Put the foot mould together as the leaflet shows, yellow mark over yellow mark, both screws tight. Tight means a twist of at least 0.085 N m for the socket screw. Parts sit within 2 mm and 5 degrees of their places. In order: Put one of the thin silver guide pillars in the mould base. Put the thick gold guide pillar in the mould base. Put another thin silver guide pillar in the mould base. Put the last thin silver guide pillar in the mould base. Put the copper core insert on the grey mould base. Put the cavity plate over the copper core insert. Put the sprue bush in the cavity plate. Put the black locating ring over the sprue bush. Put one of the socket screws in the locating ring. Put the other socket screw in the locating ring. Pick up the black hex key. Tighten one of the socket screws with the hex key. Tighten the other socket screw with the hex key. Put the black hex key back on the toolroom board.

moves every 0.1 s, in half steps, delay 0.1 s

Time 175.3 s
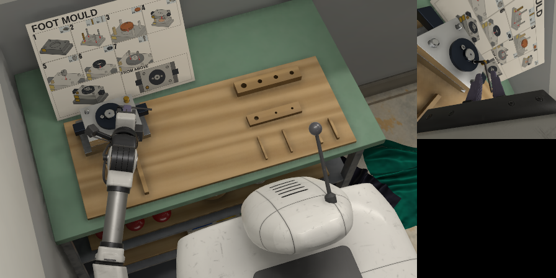C561 R448887484496549587512414549020e449885346

R501512521
R500514525497502501500
R500514525
R500510519
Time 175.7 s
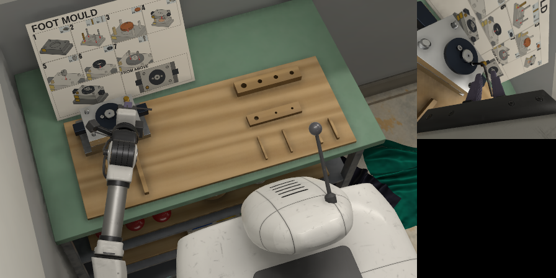C561 R448890488497550586513414550020e448885350

hold
R499502502
hold
hold
hold
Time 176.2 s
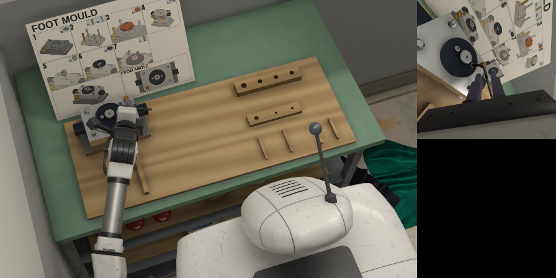C561 R448891490497550586513414550020e448886352

R500500500500500500480
hold
hold
hold
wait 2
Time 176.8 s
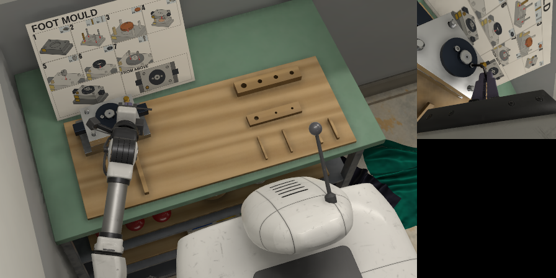C561 R448891490497550586513414550004e448886352

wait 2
R498498499499500496500
R496496499500500487500
R496492499500500481500
R494488498500500481500
R496480499500500487500
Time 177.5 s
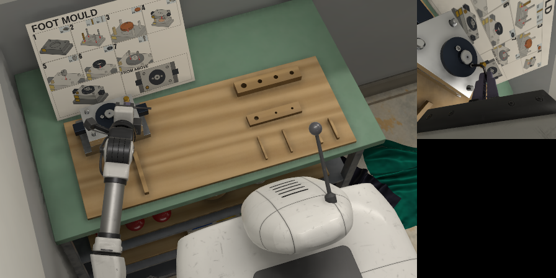C561 R448890490501550586507414550004e448886352

R498470499
R506456500499508502500
R516452503496518507500
R532470504492536512500
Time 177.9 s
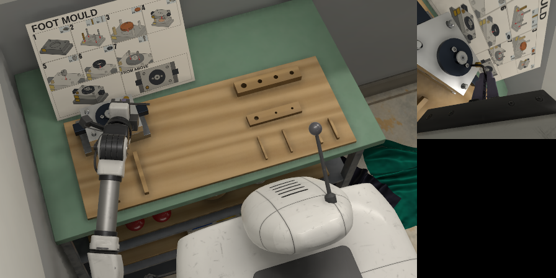C561 R448884489505550586503414550004e447884353

R544498506487550519500
R549516505486558523500
R551518504484560522500
R552518502484562522500
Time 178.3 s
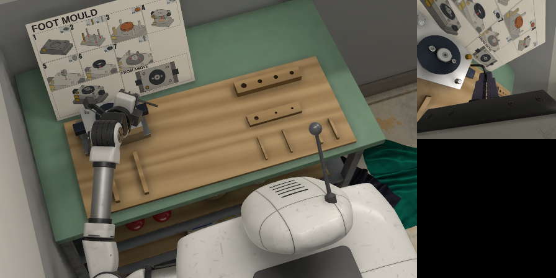C561 R455882490523558578529420552004e445879360

R550518502484562522500
R550520502484562522500
R548518501486560523500
R546518500488560525500
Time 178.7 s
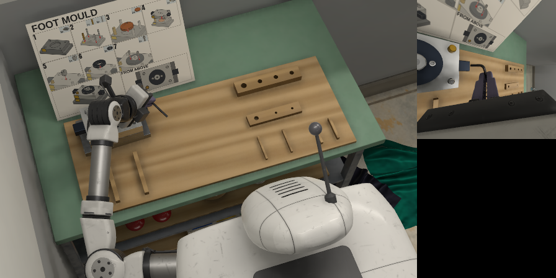C561 R465886491542571556561432540004e443875373

R544518500488560525500
R544518500490560524500
R544518502494560525500
R542518501496558524500
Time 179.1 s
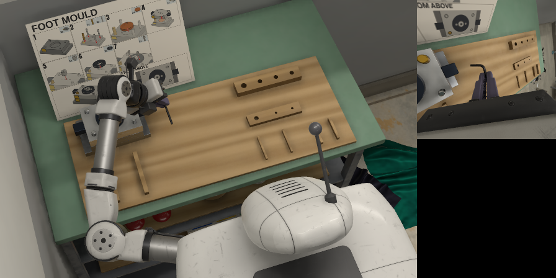C561 R475889491547582531583447515004e444869387

R541516503498558525500
R539516504503558522500
R541516505506560521500
R540516507508560520500
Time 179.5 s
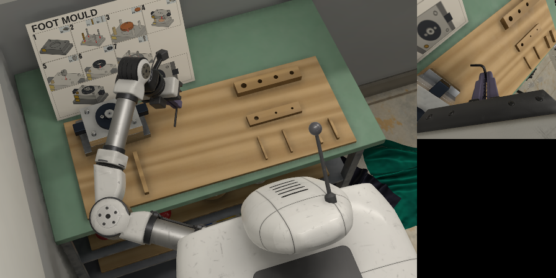C561 R483893492541590512590462479004e446865399

R540514507510560520500
R539514509513560519500
R539514509516560516500
R541516509518560514500
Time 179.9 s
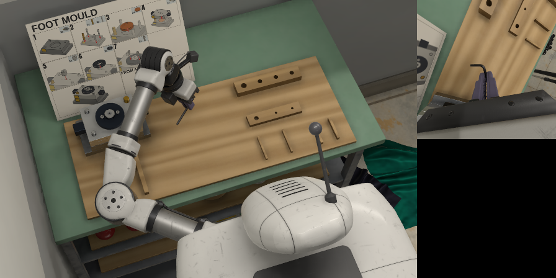C561 R491896493531595503577477441004e449863407

R539516510521560513500
R541514511522560511500
R541514511524560510500
R542514512524560510500
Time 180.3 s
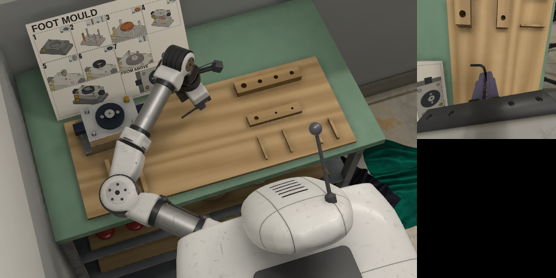C561 R499899495523597505547493412004e451865412

R542514514526560511500
R542514514526560511500
R542514514526562511500e505520510
R541514511524560510500e508524513
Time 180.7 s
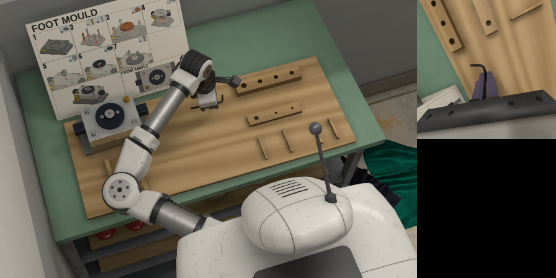C561 R507902498520597514506513401004e452867414

R541516511522556509500
R529534509517540507500
R517556506511524506500
R506554502506510502500
